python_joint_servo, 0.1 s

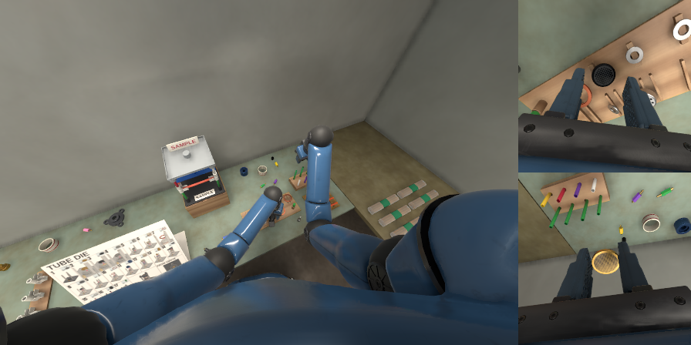R joints 10 20 115 0 -112 -19, 568 -302 312, 38 -6 -92, -12 99 -12, 35. L joints -45 23 65 1 -85 19, 431 -144 59, 2 -5 -100, 45 89 -4, 50. Torso joints 785. Base. Camera 103 -14 902, 58 -11 -81, -19 -98 0
right.servo_j([0.177, 0.349, 2.004, 0.002, -1.962, -0.323])
right.gripper.move(0.035)
left.servo_j([-0.788, 0.401, 1.135, 0.022, -1.487, 0.324])
left.gripper.move(0.050)
torso.move(0.785)
base.move(0.000, 0.000, 0.000)

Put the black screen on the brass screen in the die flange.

right.gripper.move(0.024)
left.servo_j([-0.771, 0.378, 1.172, 0.058, -1.467, 0.708])
